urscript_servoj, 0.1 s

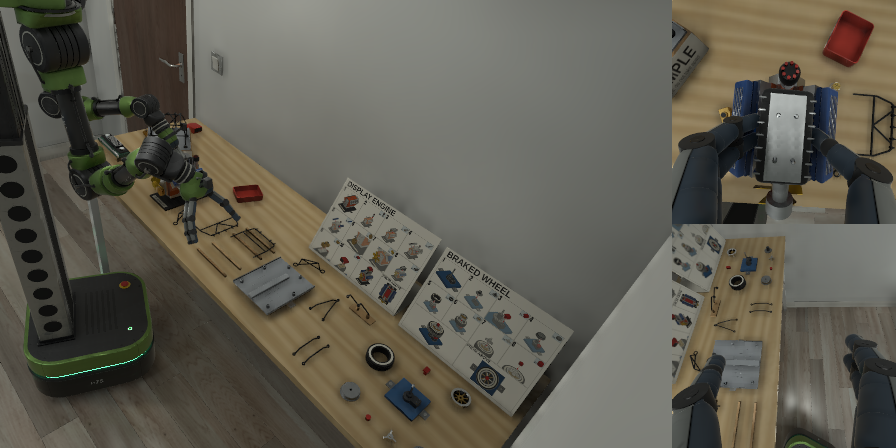R joints 57 5 128 37 -90 95, 401 -606 341, 30 -57 -77, -88 -47 0, 126, tips 0 -75 146, 12 74 147, -12 74 147. L joints -34 -17 124 8 -63 137, 405 34 166, 34 14 -93, 37 -93 0, 50, tips 0 35 145, 12 -33 146, -12 -33 146. Torso joints 737. Base. Camera 185 -1602 1153, 40 69 -60, 91 -39 16
servoj([0.9950, 0.0835, 2.2316, 0.6443, -1.5644, 1.6519]) # right
rq_move(0) # right
set_thumb([0.000, -0.075, 0.146]) # right
set_index([0.012, 0.074, 0.147]) # right
set_middle([-0.012, 0.074, 0.147]) # right
servoj([-0.6019, -0.2896, 2.1594, 0.1349, -1.1035, 2.3994]) # left
rq_move(153) # left
set_thumb([0.000, 0.035, 0.145]) # left
set_index([0.012, -0.033, 0.146]) # left
set_middle([-0.012, -0.033, 0.146]) # left
set_torso([0.737])
set_base([0.000, 0.000, 0.0000])

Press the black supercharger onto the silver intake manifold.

servoj([0.9936, 0.0839, 2.2298, 0.6431, -1.5632, 1.6518]) # right
servoj([-0.5999, -0.2869, 2.1582, 0.1367, -1.1061, 2.3964]) # left
rq_move(142) # left
set_thumb([0.000, 0.038, 0.145]) # left
set_index([0.012, -0.036, 0.146]) # left
set_middle([-0.012, -0.036, 0.146]) # left
set_base([0.000, 0.000, -0.0001])
